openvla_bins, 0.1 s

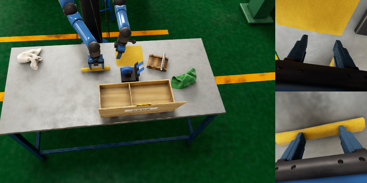R -295 -177 1689, -7 48 87, 99 -7 12, 77. L -143 -278 1716, -28 48 83, 10 88 -47, 60. Base. Camera 2312, 8 -48 -88

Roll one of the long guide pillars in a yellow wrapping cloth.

128 126 124 128 127 127 209 128 128 128 128 128 128 162 128 128 128
